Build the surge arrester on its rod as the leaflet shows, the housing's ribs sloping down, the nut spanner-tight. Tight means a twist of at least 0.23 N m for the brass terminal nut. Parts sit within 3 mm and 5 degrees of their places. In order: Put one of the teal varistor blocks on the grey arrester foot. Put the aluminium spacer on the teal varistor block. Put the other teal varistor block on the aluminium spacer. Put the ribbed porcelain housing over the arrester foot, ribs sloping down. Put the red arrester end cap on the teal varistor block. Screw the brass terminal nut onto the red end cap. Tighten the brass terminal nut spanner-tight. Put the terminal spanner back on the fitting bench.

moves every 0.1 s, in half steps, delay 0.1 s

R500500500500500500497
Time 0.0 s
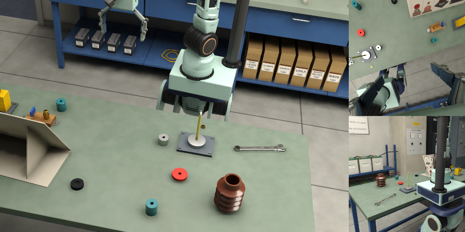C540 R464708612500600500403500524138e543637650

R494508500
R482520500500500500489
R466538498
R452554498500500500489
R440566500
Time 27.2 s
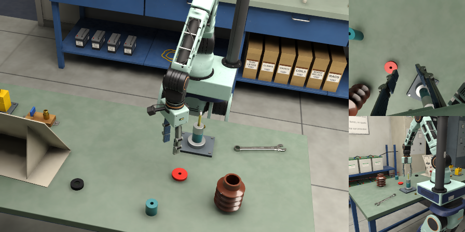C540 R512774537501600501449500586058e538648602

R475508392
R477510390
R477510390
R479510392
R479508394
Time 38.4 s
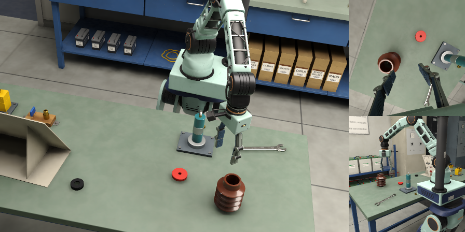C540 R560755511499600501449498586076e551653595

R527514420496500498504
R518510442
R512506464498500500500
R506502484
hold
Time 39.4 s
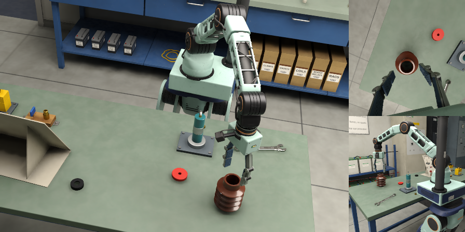C540 R564760495500600500449500586080e555667579

R496544498
R500538500
R500526500
R500512500
hold
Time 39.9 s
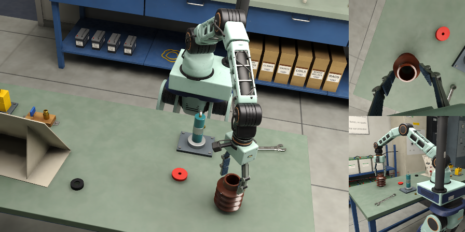C540 R564769495500600500449500586080e555670577

hold
R500500500500498500463
hold
R500500500500500500500
hold
hold
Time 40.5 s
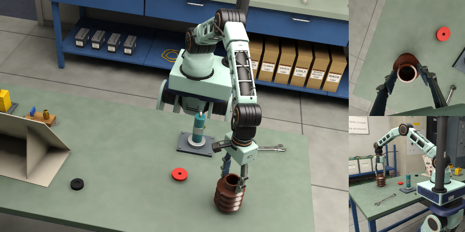C540 R564769495500600500448500586060e555670577

hold
hold
hold
hold
hold
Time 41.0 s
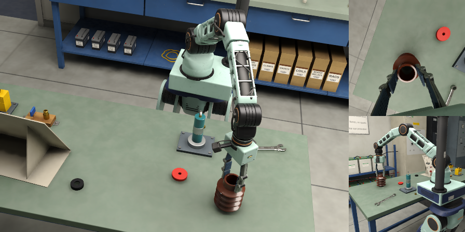C540 R564769495500600500448500586056e555670577

R500482504
R496464512
R486444530
R476430552
R467426570
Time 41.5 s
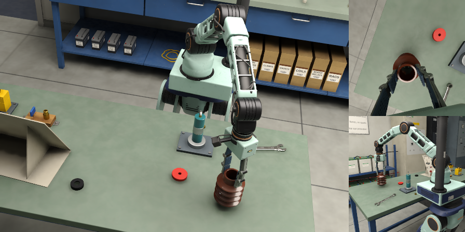C540 R562764498500600500448500586056e554665581

R465428578
R463430582
R463430582
R463430582
R461430582
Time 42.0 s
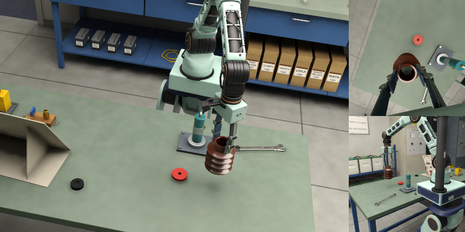C540 R553745518500600499448501586056e548648602

R461430580
R463430580502500500500
R465432578
R467438572
R474452556502500500500
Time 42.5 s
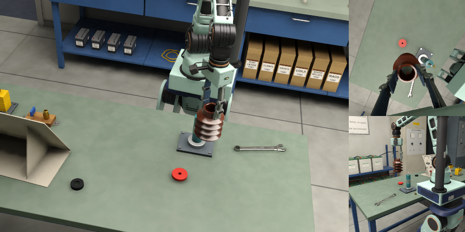C540 R543728540500600500448500586056e542639626

R482466538
R492480518
hold
hold
hold
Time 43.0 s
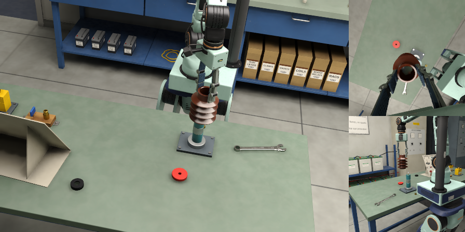C540 R539720549500600500448500586056e541637636

R502496516
R502498534
R502500554
R502502564
R504510562
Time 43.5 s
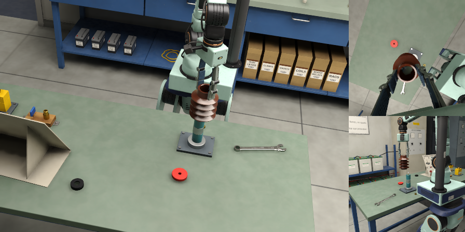C540 R539721556500600500448500586056e540637642

R504518552
R502530532
R500538514
R500534502
R500522500500500502500
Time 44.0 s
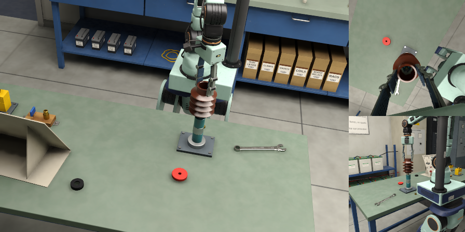C540 R540728567500600500448500586056e538637652

R500514502
R500512502
R500506500
hold
hold
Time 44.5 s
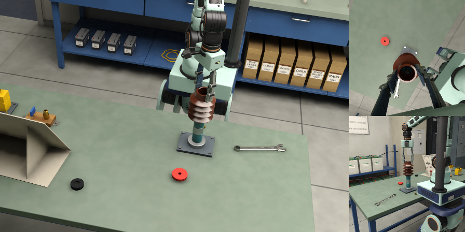C540 R540734567499600500448499586056e538637650

R500512500
R500532500
R500554502
R500566502
R500570502
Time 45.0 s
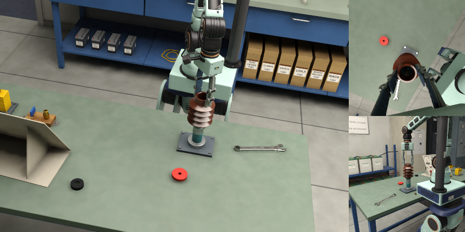C540 R540741567499600500448500586056e539637648

R500570500
R498558500
R498546502
R500530502
R500518500
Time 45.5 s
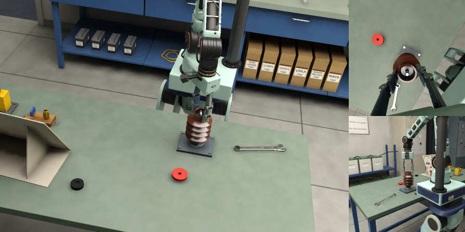C540 R540759567499600500448500586056e540637638

R500506500
hold
hold
R500496500
hold
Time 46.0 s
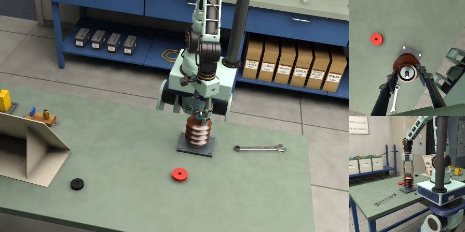C540 R540762567499600500448500586056e541637636

hold
hold
R500500500500500500516
hold
hold
hold
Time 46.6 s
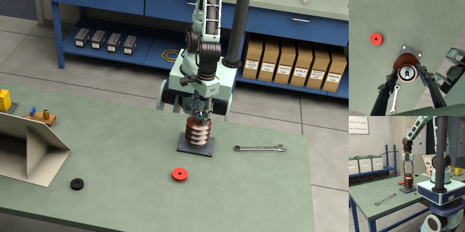C540 R540762567499600500448500586066e541637635

R500494500
R500480498
R496462490
R490442470
R482438452500500500503
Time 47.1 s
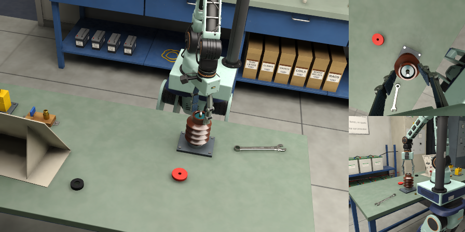C540 R539757566499600500448500586073e540637638

R476454438500500500503
R476486434
R476526432
R476558436500500500505
R476576436
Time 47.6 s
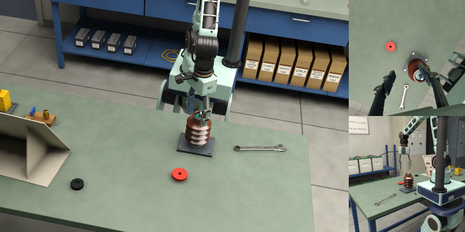C540 R534750550499600500448499586075e541639627

R476584438
R476588438
R476586438
R478582440
R480574446498500500503
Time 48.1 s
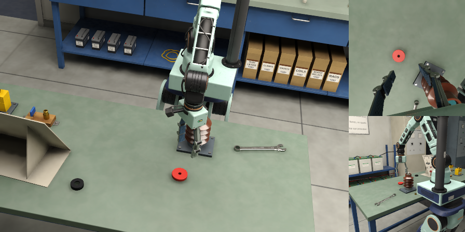C540 R527772533500600501448499586078e540648601

R486554460
R490534474
R496514490
R500504498
hold
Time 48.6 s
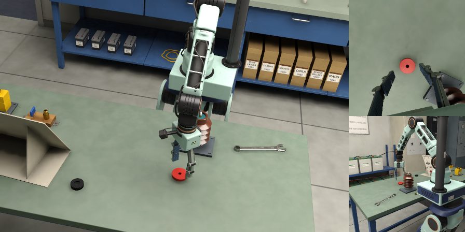C540 R524785524500600501448499586081e538657588

hold
hold
hold
R496510502
R492522502
R492532502500502498500
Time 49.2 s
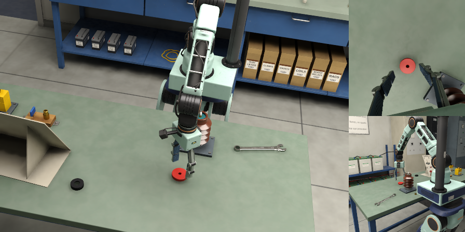C540 R524786524500600500448500586081e538657588

R496534502
R500528500
R500520500
R500510500
hold
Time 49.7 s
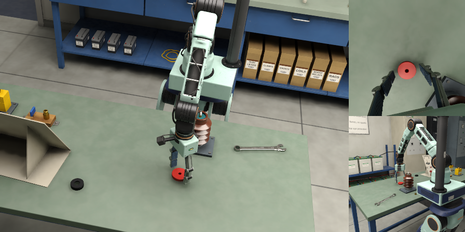C540 R523793524500600500449500586081e537661584

R500500500
hold
R500500500500500500463
hold
hold
hold
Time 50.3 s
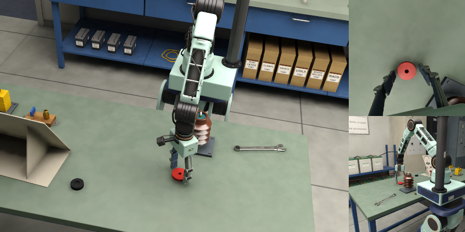C540 R523794524500600500449500586070e537661584

hold
hold
hold
hold
hold
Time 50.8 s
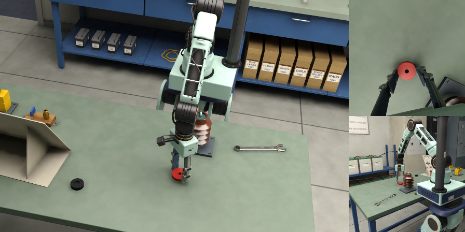C540 R523794524500600500449500586056e537661584

hold
R500482500
R500462504
R504440516
R510424530
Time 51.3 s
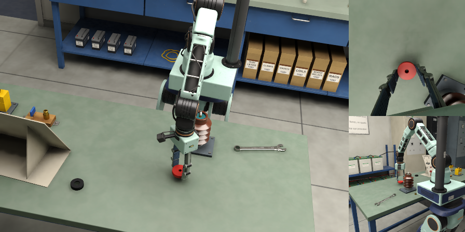C540 R523788525500600500449500586056e537659586

R516418548
R520422562
R519424570
R521424572
R521424572
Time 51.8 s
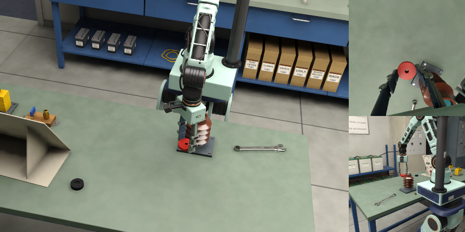C540 R527767540500600499449501586056e540645607

R521426570
R520428568
R520434562
R516448550
R510466534
